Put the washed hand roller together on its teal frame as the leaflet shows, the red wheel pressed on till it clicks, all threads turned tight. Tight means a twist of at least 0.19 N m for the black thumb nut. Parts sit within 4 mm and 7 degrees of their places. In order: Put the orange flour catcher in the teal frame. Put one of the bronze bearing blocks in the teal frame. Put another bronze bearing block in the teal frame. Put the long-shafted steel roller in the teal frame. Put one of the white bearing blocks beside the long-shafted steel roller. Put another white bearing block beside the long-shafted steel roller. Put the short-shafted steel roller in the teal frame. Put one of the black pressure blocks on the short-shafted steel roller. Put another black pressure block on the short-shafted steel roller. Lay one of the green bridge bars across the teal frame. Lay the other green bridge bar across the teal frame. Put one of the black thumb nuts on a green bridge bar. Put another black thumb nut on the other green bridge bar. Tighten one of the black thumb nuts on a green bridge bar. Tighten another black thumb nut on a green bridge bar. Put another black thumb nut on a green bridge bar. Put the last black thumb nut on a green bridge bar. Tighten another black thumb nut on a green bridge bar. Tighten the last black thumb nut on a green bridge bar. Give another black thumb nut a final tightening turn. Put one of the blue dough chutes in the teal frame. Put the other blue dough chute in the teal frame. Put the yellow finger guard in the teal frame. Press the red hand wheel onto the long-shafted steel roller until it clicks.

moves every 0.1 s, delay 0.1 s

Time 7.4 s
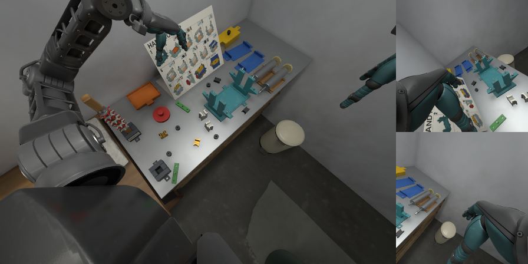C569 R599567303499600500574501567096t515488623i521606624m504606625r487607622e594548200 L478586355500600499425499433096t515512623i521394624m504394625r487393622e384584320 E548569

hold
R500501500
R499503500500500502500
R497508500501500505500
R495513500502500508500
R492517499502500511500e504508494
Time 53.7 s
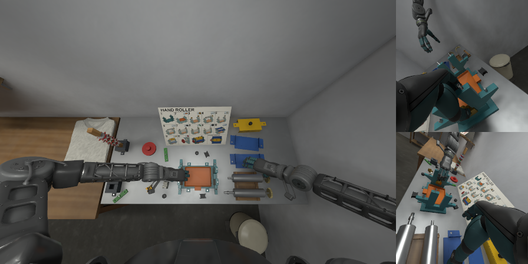C569 R575679265500600500415500553096t515488623i521606624m504606625r487607622e644569209 L475701256504600500400504500036t515479624i521428625m504428625r487427622e381598252 E500569

L494460497499478500500
L487469495499471500500
L477476495500467500500
L469485493500466500500
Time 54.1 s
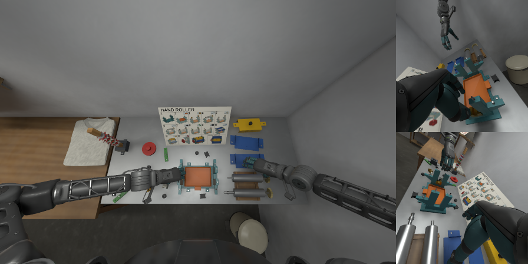C569 R575679265500600500415500553096t515488623i521606624m504606625r487607622e644569210 L469684255503600501408503462036t515479624i521428625m504428625r487427622e367595228 E500569

L466494491499466500500
L466502490499466500500
L465507490500465500500
L466510490500465500500e495491485
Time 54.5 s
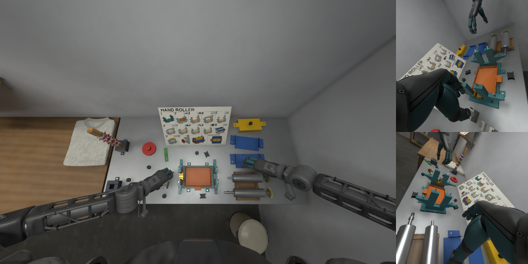C569 R575679265500600500415500553096t515488623i521606624m504606625r487607622e644569210 L457683251502600501432502426036t515479624i521428625m504428625r487427622e362591215 E500569

L467512491500465500500
L468514492500466500500
L468516490499466500500
L469518491499466500500
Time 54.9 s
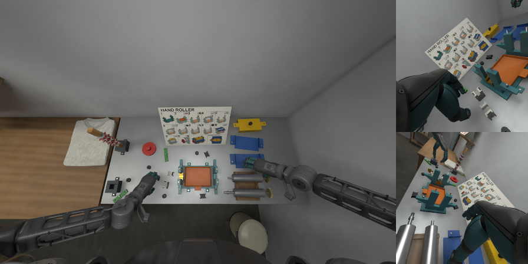C569 R575679265500600500415500553096t515488623i521606624m504606625r487607622e644569210 L442688247501600501476501403036t515479624i521428625m504428625r487427622e361589210 E500569

L471521492499465500500
L474524493499465500500
L478528493499466501500
L484531496499470501500
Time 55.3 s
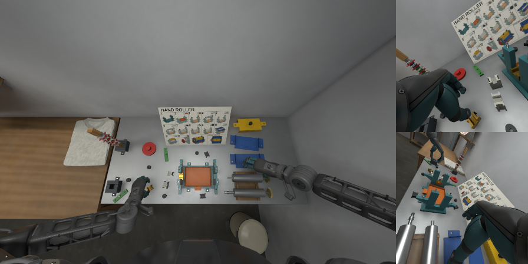C569 R575679265500600500415500553096t515488623i521606624m504606625r487607622e644569210 L430697244501600500526500403036t515479624i521428625m504428625r487427622e363594208 E500569

L492534497499475500500
L497531499500483500500
L499523500e511518503
L499513500500498501500
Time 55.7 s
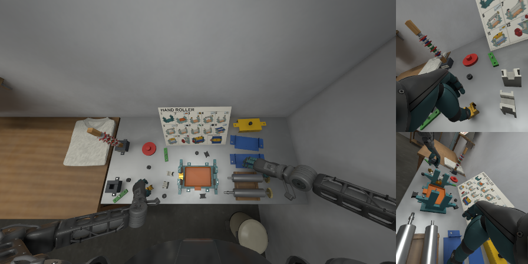C569 R575679265500600500415500553096t515488623i521606624m504606625r487607622e644569210 L427711243501600500554500416036t515479624i521428625m504428625r487427622e369607206 E500569

L499505501
hold
hold
L500500500
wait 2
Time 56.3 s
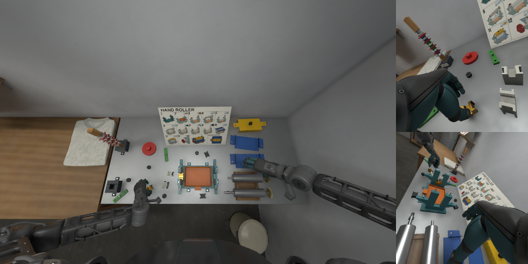C569 R575679265500600500415500553096t515488623i521606624m504606625r487607622e644569210 L427713243500600500555500416036t515479624i521428625m504428625r487427622e371609207 E500569

L500514499
L499527499499501499500
L500529499
L500521500
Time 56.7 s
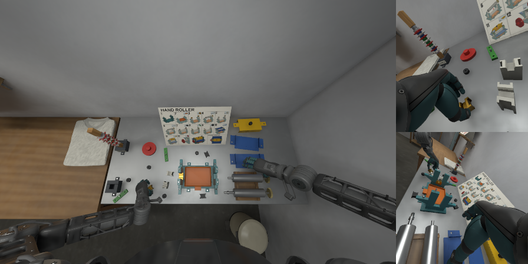C569 R575679265500600500415500553096t515488623i521606624m504606625r487607622e644569210 L427721242501600499554499416036t515479624i521428625m504428625r487427622e373613207 E500569

L500511500
hold
L500500500
hold
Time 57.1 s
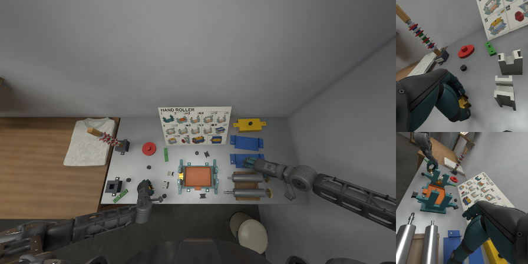C569 R575679265500600500415500553096t515488623i521606624m504606625r487607622e644569210 L427724242501600499554499416036t515479624i521428625m504428625r487427622e374615207 E500569

Lt500495500i500503500m500504500r500505500
hold
Lm500504500r500505500
Lt500496500i500503500m500504500r500505500
Lm500504500r500505500
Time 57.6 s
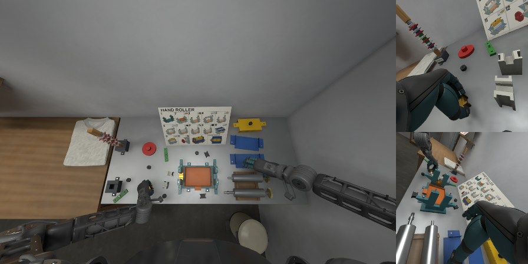C569 R575679265500600500415500553096t515488623i521606624m504606625r487607622e644569210 L427724242501600499554499416029t515475624i521430625m504431625r487432622e375615207 E500569

Lt500497500i500503500m500504500r500505500
Lt500496500m500504500r500505500
Lt499501500i500503500m500504500r501500500
Li500498500m500502500r500499500
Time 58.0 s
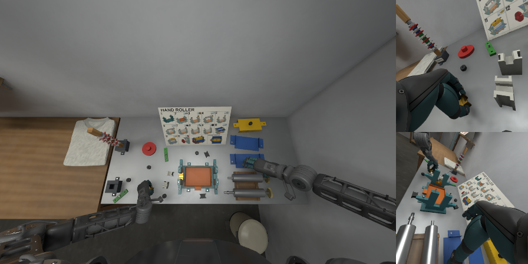C569 R575679265500600500415500553096t515488623i521606624m504606625r487607622e644569210 L427724242501600499554499416022t516472624i521433625m504436625r487437622e375615207 E500569

Lt500494499i500501500m500500499r500502499
Lt501487497i500503499m500501499r500502499
Lt501484496i500507499m500502499r500502499
L500498500m500503499
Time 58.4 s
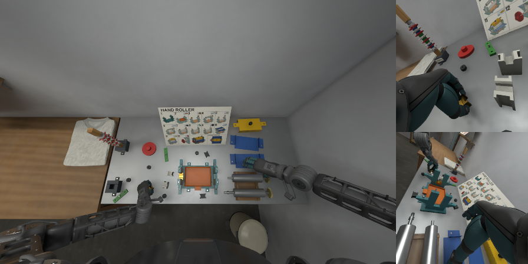C569 R575679265500600500415500553096t515488623i521606624m504606625r487607622e644569210 L427724242501600499554499416021t516471624i521433625m504437625r487438621e374615207 E500569

L500487500i499508498m500504499
L501474501500501500500
L506460504500508500500
L513451507500516500500i500508498
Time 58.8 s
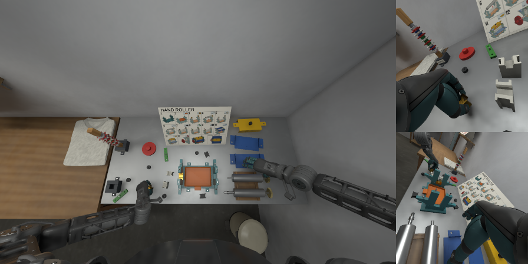C569 R575679265500600500415500553096t515488623i521606624m504606625r487607622e644569210 L427719242501600499554499416019t516470624i521433625m504438625r487437621e372612207 E500569

L522449511501523500500e484472509
L529453514501528500500
L536459516500531500500
L541464516500532500500
